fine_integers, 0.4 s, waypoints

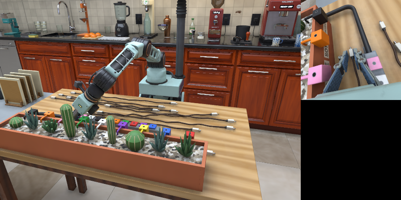R 721 -203 25, 5 -67 -74, -100 2 -9, 20. Base. Camera 1403 370 508, -87 -26 -42, -28 96 -2
72062,-20317,2493,17676,-18714,7648,1951,0,0,0

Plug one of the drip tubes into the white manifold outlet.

72050,-20322,2094,17592,-18819,7554,60,30,32,-4
